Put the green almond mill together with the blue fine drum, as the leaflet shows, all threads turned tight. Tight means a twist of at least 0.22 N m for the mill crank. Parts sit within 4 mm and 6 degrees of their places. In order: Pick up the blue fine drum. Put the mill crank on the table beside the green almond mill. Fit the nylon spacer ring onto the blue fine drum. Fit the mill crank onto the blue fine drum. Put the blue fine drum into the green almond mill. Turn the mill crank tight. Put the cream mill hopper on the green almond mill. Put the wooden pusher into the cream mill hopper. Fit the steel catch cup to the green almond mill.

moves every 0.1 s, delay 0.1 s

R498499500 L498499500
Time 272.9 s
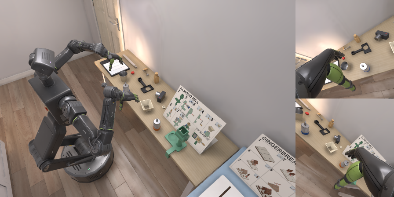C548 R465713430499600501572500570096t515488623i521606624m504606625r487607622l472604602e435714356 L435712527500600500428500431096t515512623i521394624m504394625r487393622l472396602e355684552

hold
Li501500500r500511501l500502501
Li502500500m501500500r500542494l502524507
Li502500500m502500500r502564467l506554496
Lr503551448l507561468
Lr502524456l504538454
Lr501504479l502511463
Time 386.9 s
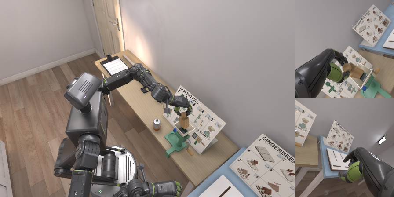C548 R530731308547588505588452506022t515521624i515573626m506543574r490541566l478539560e421720268 L548697397523597500404523487021t515470624i524433625m506434625r490457556l478458551e482675463

L499520501
L500521502500499499500
L499519502e502506502
L499512501500500500500
L499505501
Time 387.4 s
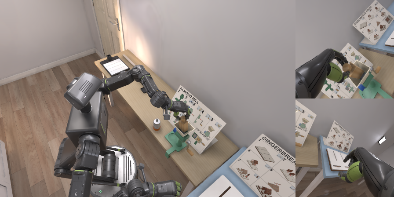C548 R530731308547588505588453506022t515521624i515573626m506543574r490541566l478539560e421720268 L548707398524597501404524486021t515470624i524433625m506434625r490457556l478458551e484679464

hold
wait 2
L498499501
L498499501500499499500
L498499501500498499500
L498500500501498499500
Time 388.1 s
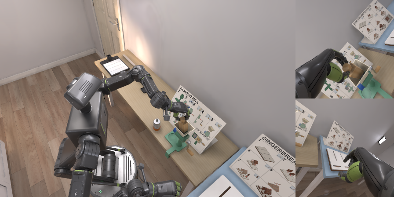C548 R530731308547588505588452506022t515521624i515573626m506543574r490541566l478539560e421720268 L548708398525597502404525485021t515470624i524433625m506434625r490457556l478458551e484679464

L498502501501498499500
L499504501
L499505501
L498504501
L497501502
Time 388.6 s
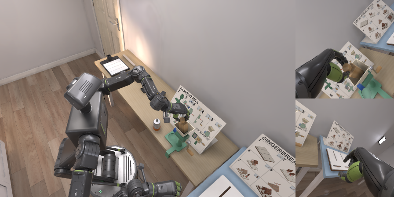C548 R530731308547588505588452506022t515521624i515573626m506543574r490541566l478539560e421720268 L548710397525597503405525483021t515470624i524433625m506434625r490457556l478458551e484680463

L496499502
L496499501
L497500501500500501500
L501503501500500504500
L504505500500500506500
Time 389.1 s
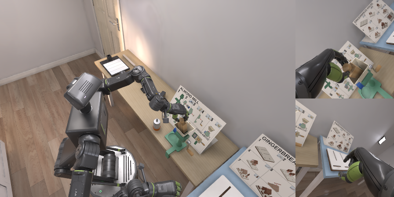C548 R530731308547588505588452506022t515521624i515573626m506543574r490541566l478539560e421720268 L547711398524597503404524483021t515470624i524434625m506434625r490457556l478458551e485680463

L508506499500500508500
L510506498501500510500
L510507498501500509500
L507507499501500507500
L503506500
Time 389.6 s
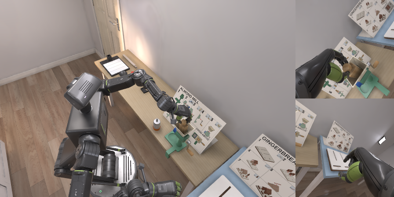C548 R530731308547588505588452506022t515521624i515573626m506543574r490541566l478539560e421720268 L552716397509600505402509483021t515470624i524434625m506434625r490457556l478458551e486683456

L500505500501500501500
L498504500501500499500t504473490i497518494m499514494
L498502501
hold
hold
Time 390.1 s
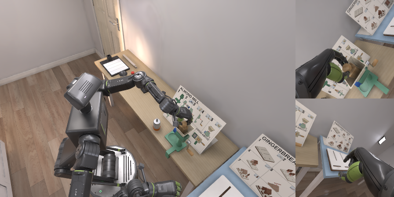C548 R530731308547588505588452506022t515521624i515573626m506543574r490541566l478539560e421720268 L553718396508600506402508483021t515471624i523434625m506435625r490457556l478458551e486684456

Lt503479493i499513496m500510496
Lt501493498i500504499m500503499
Lt500501500i500499500m500499500
Lt500503500i499497500m500496500
Lt500504500i499495500m500495500
Lt500511500i500489500m500489500r500502503l501502503
Lm501492500r500503504l501503504
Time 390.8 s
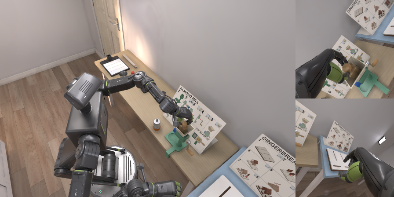C548 R530731308547588505588452506022t515521624i515573626m506543574r490541566l478539560e421720268 L553718396507600506402508483030t515475624i523429625m505430625r490457556l478458551e486684456

Lt500506500i501496500r500502507l500501503
Ll501502503
Li500502500r500501503l501502503
Lr500500502l501502503
L498497501r500500502l500500502
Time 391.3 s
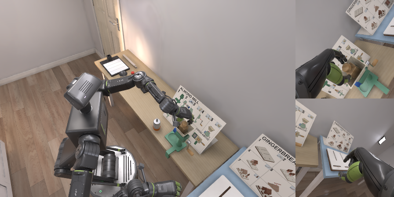C548 R530731308547588505588452506022t515521624i515573626m506543574r490541566l478539560e421720268 L553718396507600506402508483044t515483624i524423625m506423625r490460563l479462557e486684456

L498493500r500500502
L498485500r500500502l500499501
L497479499l500500501
L497477499l500500501e495487493
L497479500
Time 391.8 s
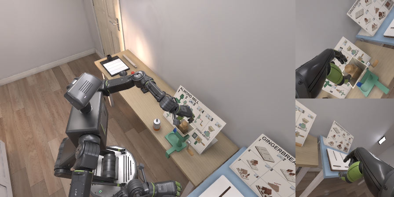C548 R530731308547588505588452506022t515521624i515573626m506543574r490541566l478539560e421720268 L552712396507600506402508484044t515483624i523424625m506423625r490460566l478461559e485680454

L498486501
L499493501
L499498501
hold
hold
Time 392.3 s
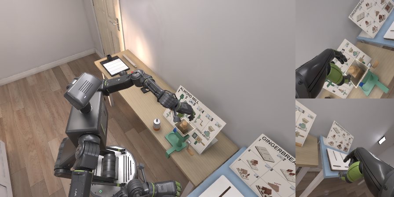C548 R530731308547588505588452506022t515521624i515573626m506543574r490541566l478539560e421720268 L552707396507600506402508483044t515483624i523424625m506423625r490460566l478461559e484679453

hold
L495499507499500500500t500513500i500488500m500488500
L491499514498501500500t500525500i500476500m500476500
L485499527495501500500t501521501i500477500m500476500
L480500538493501499500t501515500
L476503547491501499500t500506499i500495500e490507563
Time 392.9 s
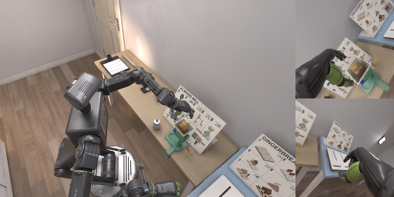C548 R530731308547588505588452506022t515521624i515573626m506543574r490541566l478539560e421720268 L547707403508600501402508484091t515505625i524400625m507400625r490460566l478461559e484680469

L473505551490501500500t500503499i500498500
L472508553489501501500
L473511553488500501500
L474512554488499501500
L474513554488498500500e459523557
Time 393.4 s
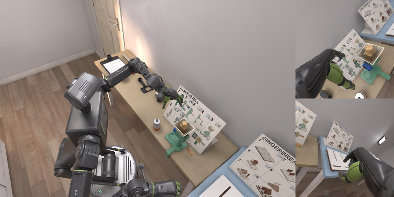C548 R530731308547588505588452506022t515521624i515573626m506543574r490541566l478539560e421720268 L534712430510598482402506483096t515509624i524397625m506397625r490460566l478461559e471690504

L474515554488498500500e452523553
L474516554488498501500e447524547
L475516554488497501500
L475516553488496501500
L474517553488496501500
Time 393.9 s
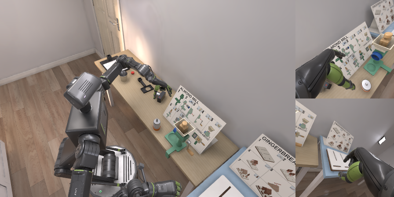C548 R530731308547588505588452506022t515521624i515573626m506543574r490541566l478539560e421720268 L520721458511592461403502478096t515509624i524397625m506397625r490460566l478461559e441703529

L474517553488495501500
L474516553489495501500
L473516554490494501500
L473516554490494500500
L472516553490494500500
